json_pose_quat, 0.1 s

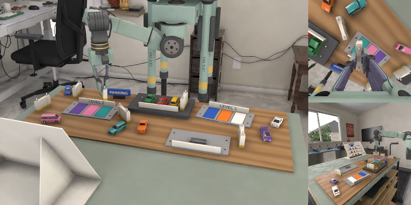R 644 -172 129, 1 -1 -100, 61 -80 2, 13. Base. Camera 1725 356 646, -86 -26 -45, -28 96 -1
{"arm": {"position": [0.644, -0.172, 0.129], "rotation": [0.008, 0.948, 0.320, 0.004], "gripper": 0.013}, "base": [0.000, 0.000, 0.000]}

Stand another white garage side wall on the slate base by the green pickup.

{"arm": {"position": [0.598, -0.123, 0.123], "rotation": [0.001, 0.982, 0.187, 0.001], "gripper": 0.008}}
